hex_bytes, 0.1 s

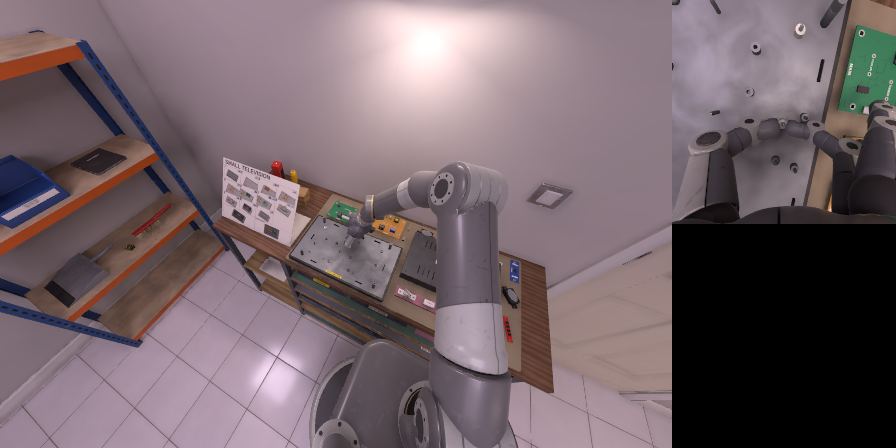R 57 847 591, -30 93 20, 33 -10 94, 6, tips 0 -17 158, 30 114 166, 0 12 160, -30 114 166. Base. Head 28 52. Camera 1742, 0 79 62, 100 0 0

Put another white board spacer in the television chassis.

800800800800800800FFF800800800800800800800815806800800800800800800800800
